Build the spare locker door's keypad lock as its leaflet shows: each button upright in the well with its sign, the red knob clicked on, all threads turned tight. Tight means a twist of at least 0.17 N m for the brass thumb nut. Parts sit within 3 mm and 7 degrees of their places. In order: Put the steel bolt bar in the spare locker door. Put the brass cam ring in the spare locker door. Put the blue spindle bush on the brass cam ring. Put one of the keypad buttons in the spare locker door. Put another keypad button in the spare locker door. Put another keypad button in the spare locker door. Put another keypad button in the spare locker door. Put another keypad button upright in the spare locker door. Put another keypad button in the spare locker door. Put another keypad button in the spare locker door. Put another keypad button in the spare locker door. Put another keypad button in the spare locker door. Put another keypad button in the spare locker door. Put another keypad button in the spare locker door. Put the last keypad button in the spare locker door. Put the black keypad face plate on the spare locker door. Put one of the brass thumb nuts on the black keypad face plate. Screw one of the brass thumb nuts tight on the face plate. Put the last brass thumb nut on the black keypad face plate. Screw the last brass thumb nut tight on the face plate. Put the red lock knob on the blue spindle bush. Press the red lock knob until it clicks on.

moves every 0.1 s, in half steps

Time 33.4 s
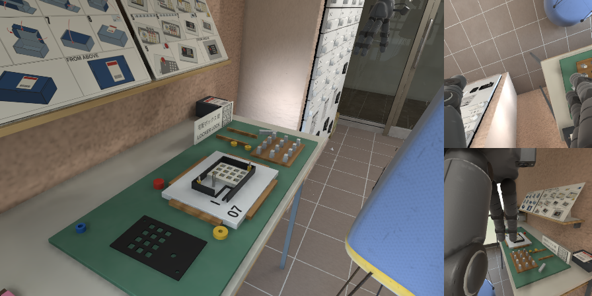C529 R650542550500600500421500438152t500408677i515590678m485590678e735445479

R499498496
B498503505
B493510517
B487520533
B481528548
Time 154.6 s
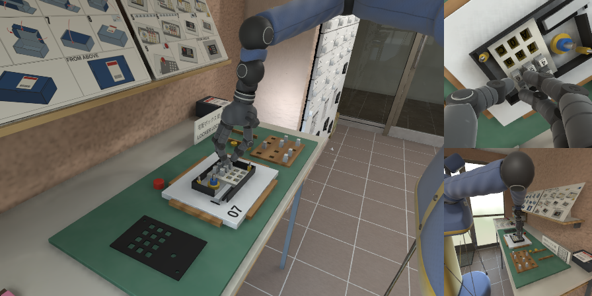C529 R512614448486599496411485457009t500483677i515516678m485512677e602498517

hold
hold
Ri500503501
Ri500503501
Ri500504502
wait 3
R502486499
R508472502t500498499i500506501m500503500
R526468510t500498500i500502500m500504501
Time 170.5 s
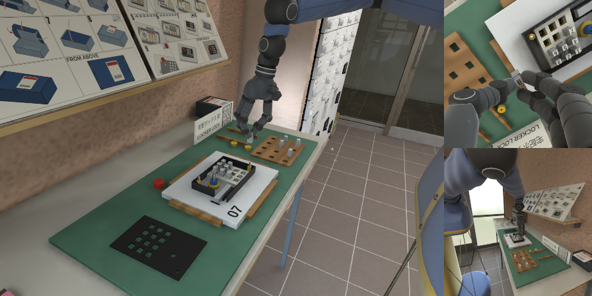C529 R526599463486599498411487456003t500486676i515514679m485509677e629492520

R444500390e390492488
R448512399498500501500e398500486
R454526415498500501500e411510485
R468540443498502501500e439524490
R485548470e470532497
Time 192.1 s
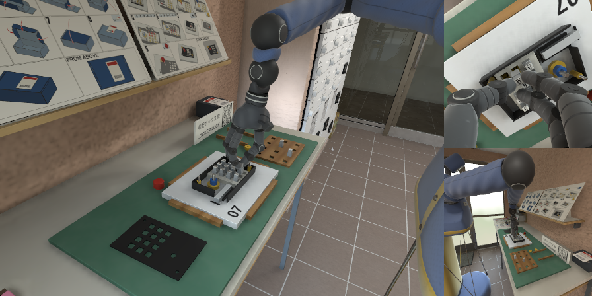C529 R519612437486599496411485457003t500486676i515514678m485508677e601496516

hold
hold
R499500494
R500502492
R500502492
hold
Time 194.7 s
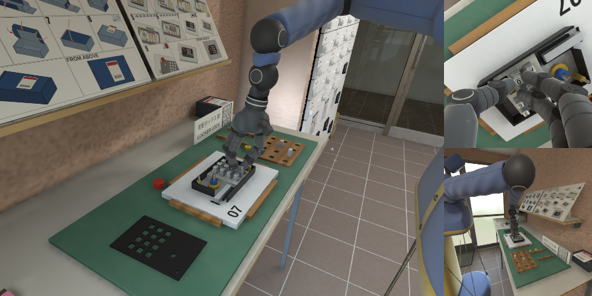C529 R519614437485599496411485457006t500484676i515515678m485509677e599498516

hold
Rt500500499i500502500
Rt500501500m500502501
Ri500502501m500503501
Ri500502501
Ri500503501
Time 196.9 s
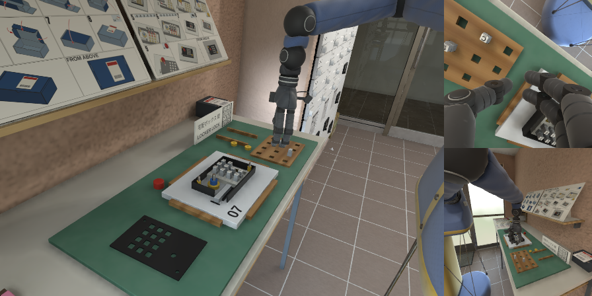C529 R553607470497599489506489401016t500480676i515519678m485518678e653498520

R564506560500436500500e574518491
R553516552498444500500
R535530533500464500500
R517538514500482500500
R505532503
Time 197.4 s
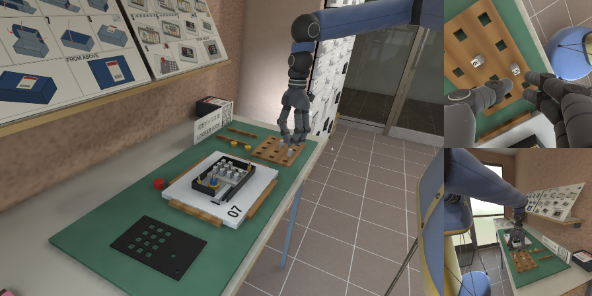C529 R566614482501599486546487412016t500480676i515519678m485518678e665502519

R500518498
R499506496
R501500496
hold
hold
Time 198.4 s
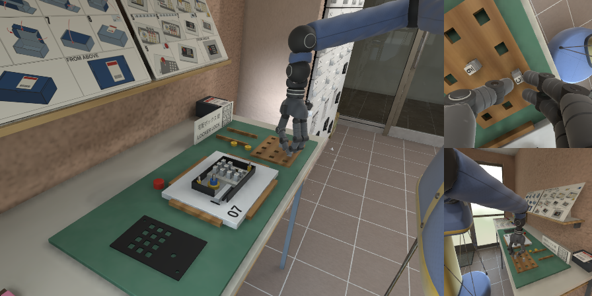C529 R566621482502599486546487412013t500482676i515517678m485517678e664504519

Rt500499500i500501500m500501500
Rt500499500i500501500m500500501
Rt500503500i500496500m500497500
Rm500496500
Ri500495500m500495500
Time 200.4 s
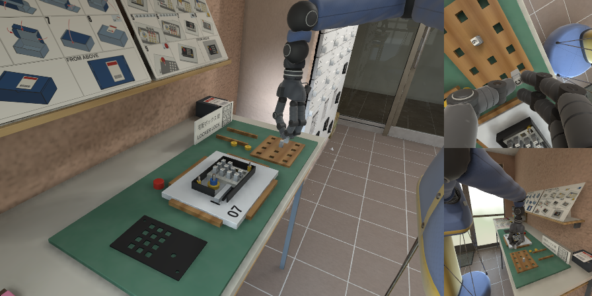C529 R557603475502599487545488412004t500485676i515513678m485509677e655497520

R416472420499502498500e389464507
R415486418e383476501
R417496417498502500500e380478494
R421502419498502500500e384464487
R423508424e388466479
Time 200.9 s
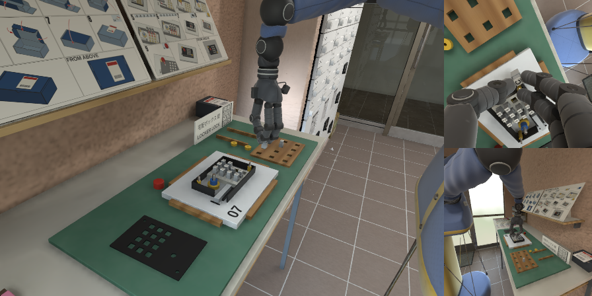C529 R535600453504599487544486411004t500485676i515513678m485509677e620486519

R428516431498502500500e396486479
R438528440
R457538457
R477542476
R492534490
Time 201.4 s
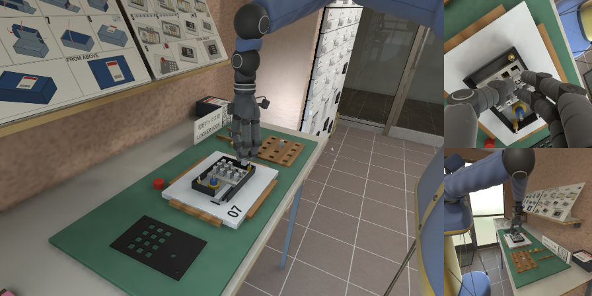C529 R520608440505599486543485411004t500485676i515513678m485509677e597487514

R499522496
R500510498
hold
hold
R505498497
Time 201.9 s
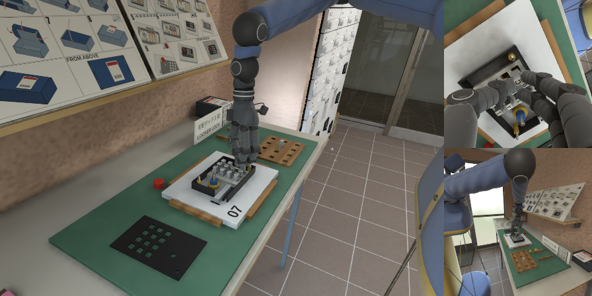C529 R520612440504599486543485411004t500485676i515513678m485509677e596490514

R507500498
R504502499
R500502498
R500502498
R500502498
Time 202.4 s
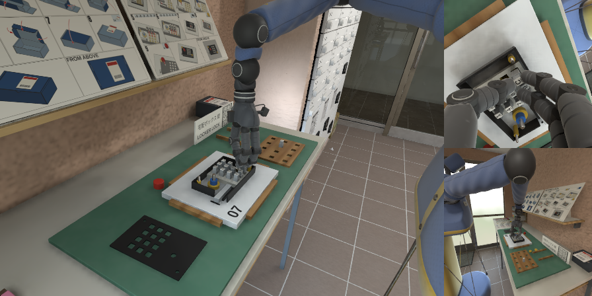C529 R520613440504599486543485411004t500485676i515513678m485509677e596490514

R501504496
R501506496
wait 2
R500498498
hold
Rt500501500i500498499
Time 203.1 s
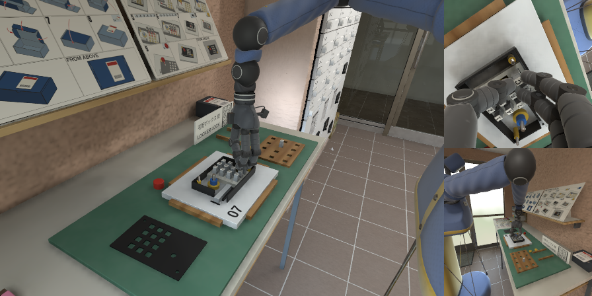C529 R520614440504599486543485411004t500485676i515513678m485509677e596491514

Ri500499500
Rt500499500i500501500m500501500
Rt500498500i500503500m500503500
hold
Rt500498500
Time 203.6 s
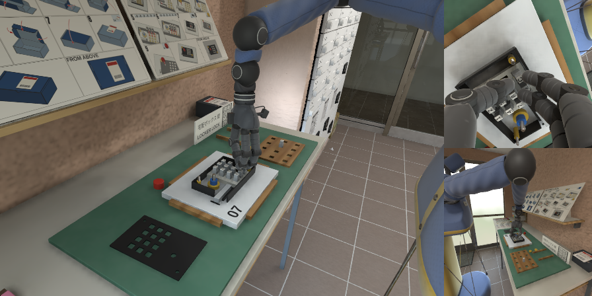C529 R520614440504599486543485411007t500483676i515516678m485510676e596491514

Rt500500499
Rt500501500
Rt500501500m500502501
hold
Rm500503501
R501496496
R502484499
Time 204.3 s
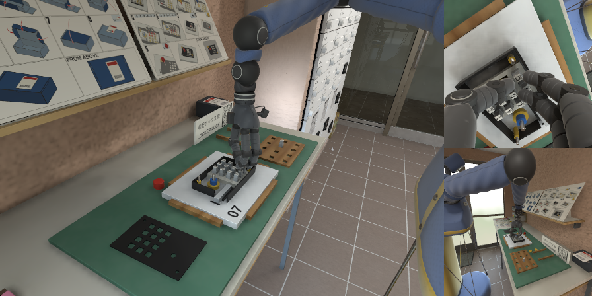C529 R520614440504599486543485411008t500484676i515516678m485512677e596491514

R505468503500504500500t500498500i500502500m500505501e518482502
R519458523502520499500m500505500e543476508
R536458546504536499500t500497500i500502500m500505500
R551472570504550499500
R562486587506562499500m500502501
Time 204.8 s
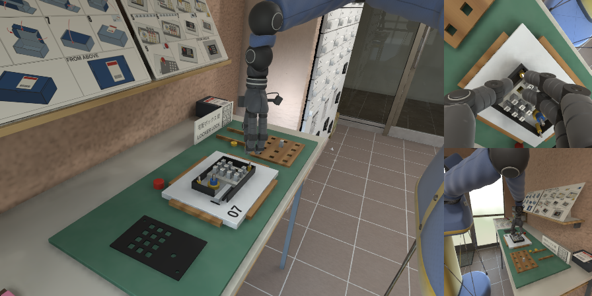C529 R529606452500599488513488402015t500481676i515518678m485518677e612488518

R568494594506568499500e633522519
R569496597504572499500e637522512
R569498597504574499500e638526506
R569498597504572501500e636534498
R569498599503572503500e636536489
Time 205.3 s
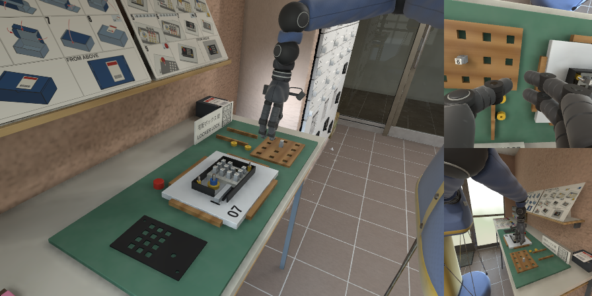C529 R548605480492599493448490415016t500480676i515518678m485519678e650495520

R569500599501572502500e629536484
R565508590500566502500e609538481
R556520577501556502500
R537536552501540502500
R520546527501522502500
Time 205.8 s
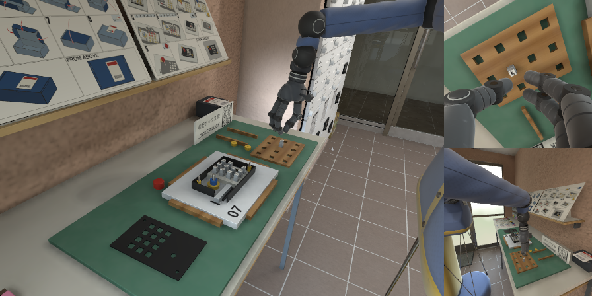C529 R562612501487599497413487452016t500480676i515518678m485519678e677504516

R508538510502510500500
R502524499
R501510496
hold
hold
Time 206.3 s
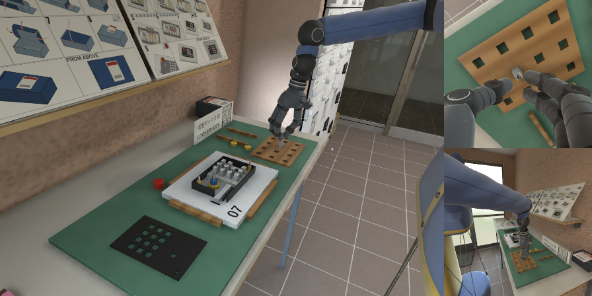C529 R563617502487599498412488454016t500480676i515518678m485518678e678506516

hold
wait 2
R499496496
hold
R499496498
hold
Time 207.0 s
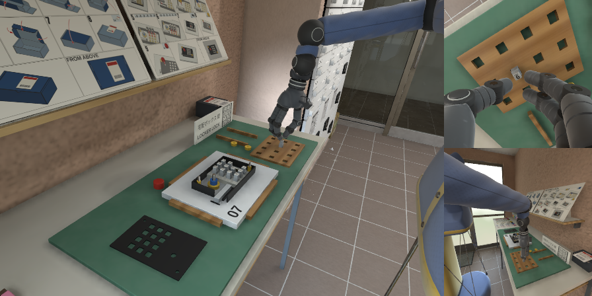C529 R563617502487599498412488454016t500480676i515518678m485518678e677505516

hold
hold
R503506497i500499500m500499500
R503518497t500502499i500498499m500497499
R501520496t500500501i500499500m500499500
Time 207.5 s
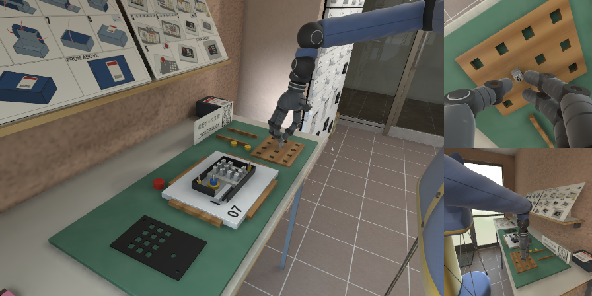C529 R563620502487599498412488454014t500481676i515517678m485517678e677506516

R500516498t500502499i500498499m500498499
R500508498t500501500
Rt500499500i500501500m500501500
Rt500501500i500499500m500499500
Rt500501501i500499501m500498501
Rt500503501i500497501m500496501
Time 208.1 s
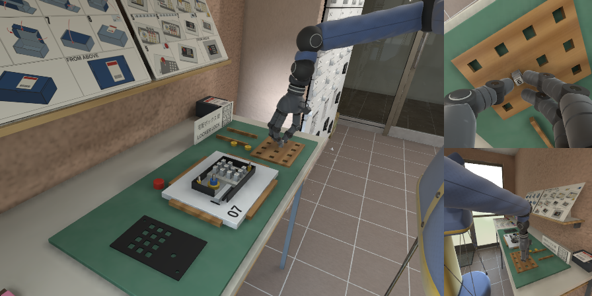C529 R563622502487599498412488454011t500482676i515516678m485515678e676506516

Rt500503501i500496501m500496501
Rt500505500i500495500m500495500
Rt500505500i500494500m500494500
Rt500501499i500498499m500498499
Rt500503498i500497498m500498499
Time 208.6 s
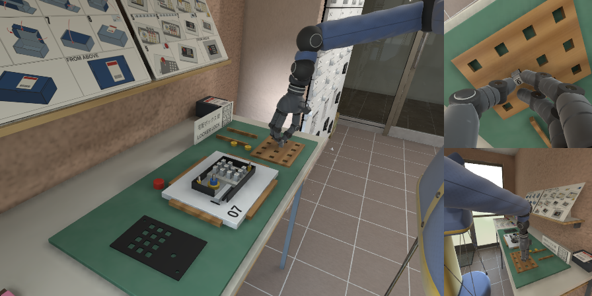C529 R563622502487599498412488454004t500485677i515513679m485509678e676506516

hold
Rt500505499i500495499m500498500
Ri500495499
hold
hold
hold
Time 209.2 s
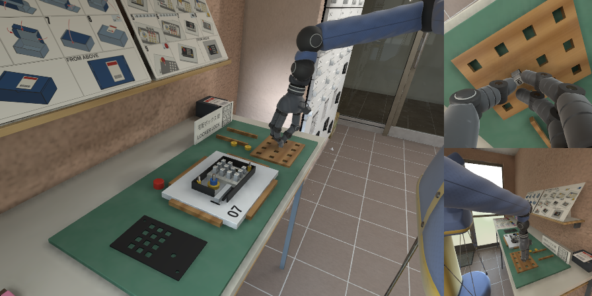C529 R563622502487599498412488454002t500487677i515513679m485507678e676506516

R500484498
R501468496
R496444491
R488426481
R469426458e468472507
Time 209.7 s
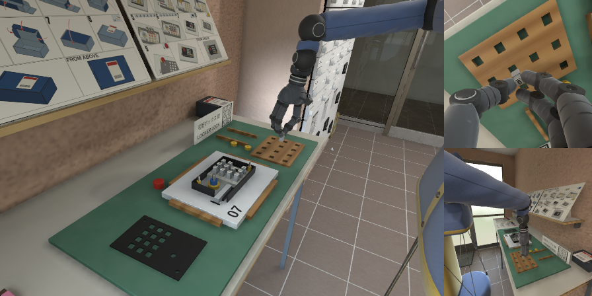C529 R561611500486599498412487454002t500487677i515513679m485507678e677505516

R448442434498500500500e437464514
R433466418e420464518
R431488412498502500500
R429496409
R429496409
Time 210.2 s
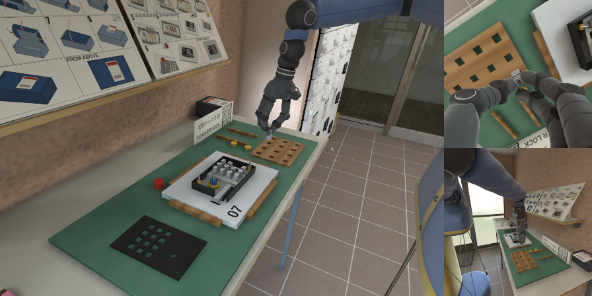C529 R544603479487599498411487455002t500487677i515513679m485507678e653495520

R431498410498500501500e396480506
R431498410498502501500e395478502
R433498412498502501500e392482495
R436500417e401490493
R443504427498502501500e412496489
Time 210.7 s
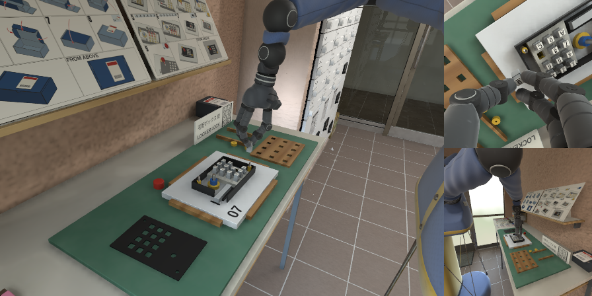C529 R525604456486599497411487456002t500487677i515513679m485507678e620489519

R453510439e425502488
R467522455e448516494
R480532471e469524499
R491530486e487520501
R499520494500500502500
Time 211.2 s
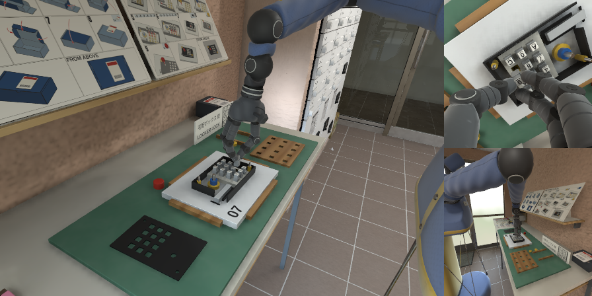C529 R517611446486599496411486457002t500487677i515513679m485507678e604491517

R501506496
hold
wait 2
R500498498
hold
R502498499
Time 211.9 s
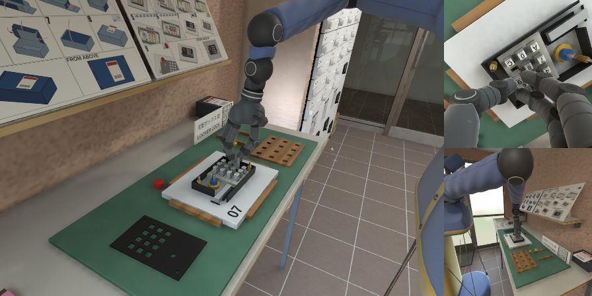C529 R517612445485599496411485457002t500487677i515513679m485507678e604492517

hold
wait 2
R501498494
R502500492
R501502494
R501502496
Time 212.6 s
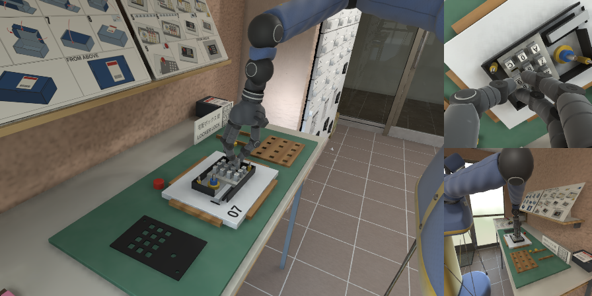C529 R517612445485599496411485457002t500487677i515513679m485507678e604493517

R501502496
R501502496
R500504498
R500504498
R500502498
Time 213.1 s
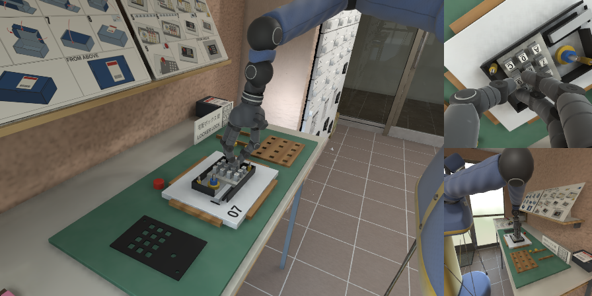C529 R517614445485599496411485457002t500487677i515513679m485507678e604494517

hold
hold
hold
hold
Rt500502499i500495498
Rt500501500i500498500
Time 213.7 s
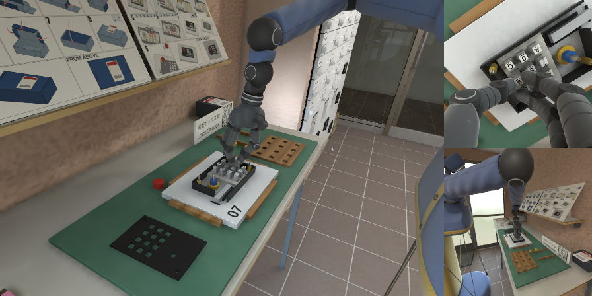C529 R517614445485599496411485457002t500486677i515513679m485507678e604494517

Rt500499500i500501500m500501500
Rt500498500i500502500m500503500
R501498496t500497500i500504500m500504500
Rt500496500i500505500m500505500
Ri500505500m500508501
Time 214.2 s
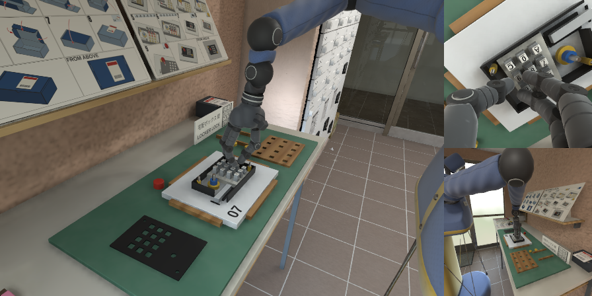C529 R517614445485599496411485457009t500482677i515516678m485510677e604494517

Rt500499500i500504500m500509501
Rt500500499m500509501
Ri500502500m500509502
Rm500506502
Ri500502500m500499500
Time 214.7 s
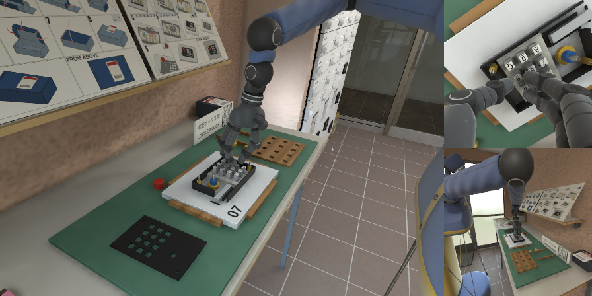C529 R517614445485599496411485457014t500482676i515517678m485520678e604494517

hold
Rm500497500
hold
Rm500498500
hold
Ri500501501
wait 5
Ri500502501
hold
hold
hold
hold
Rm500501500
hold
hold
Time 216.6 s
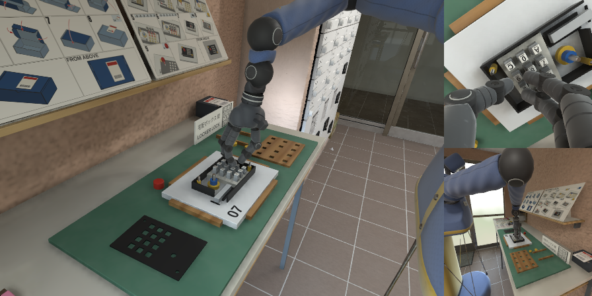C529 R517614445485599496411485457013t500482676i515517678m485516678e604494517

hold
Ri500501502
hold
Rm500500501
hold
Ri500503501
hold
Ri500504500
Rm500500499
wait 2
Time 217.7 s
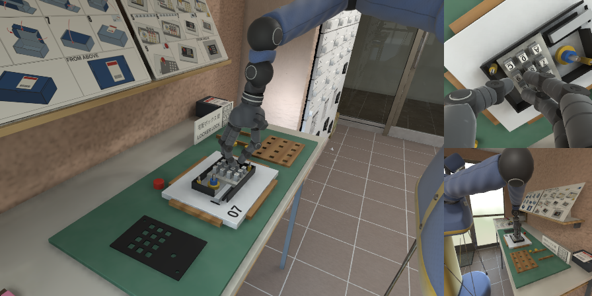C529 R517614445485599496411485457013t500482676i515517678m485517678e604494517

Rm500501500
hold
Ri500503501
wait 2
R499484496500498500500
R498470491502494500500t500495500i500509501m500505500
R487462476504476499500t500487500i500514499m500513500
R475460459509456498500t500479500i500519499m500521500e443466478
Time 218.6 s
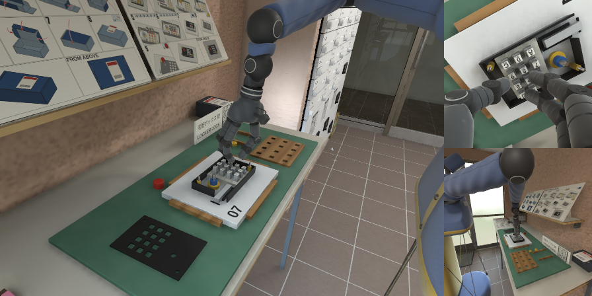C529 R515608442486599496417486446030t500474676i515528678m485524678e602491516

R465468448511444496500t500475500i500523499m500526500e424462472
R462480444512438495500t500473500i500525500m500527500e414468465
R460490437512430495500t500476500i500523500m500525500e407476459
R457492432512420495500i500516500e401478452
R454494427512418495500e398480445
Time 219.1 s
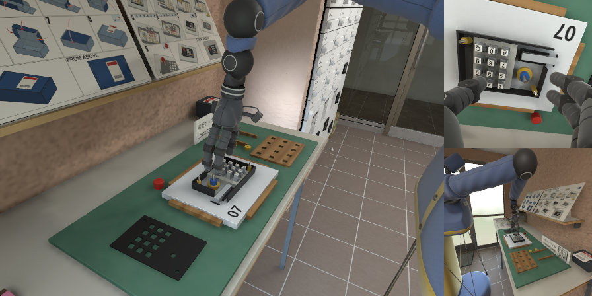C529 R504604426492600500469498405098t500439677i515559678m485559678e576481505

R454496425512418495500e399480439
R454498427510416492500e404480436
R454498427508416492500e408482431
R452498427506416491500e412484428
R452498427506416491500e417486425
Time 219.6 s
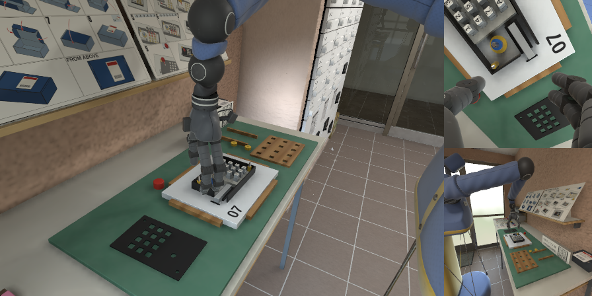C529 R491605406499600505547505412100t500438677i515561678m485561678e549475485

R454504427505418489500e420490421
R456516428505418489500e421496417
R458536434502426490500e428512423
R464552444500438492500
R479558466499460496500
